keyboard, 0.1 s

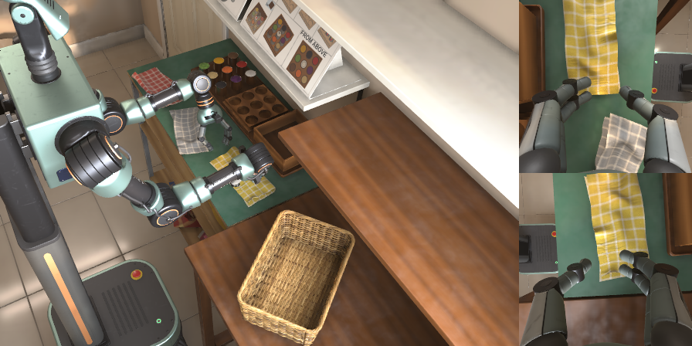R -9 1394 1168, -17 91 39, 86 -6 50, 40, tips 0 -29 146, 12 28 147, -12 28 146. L -109 1394 1335, 25 91 -34, -86 6 -50, 40, tips 0 29 145, 12 -28 146, -12 -28 146. Base. Camera 1484, 2 76 65, 100 -3 0

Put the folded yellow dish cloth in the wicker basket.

R> d8 r3 w5 L> d7 r2 w3 i1 x1
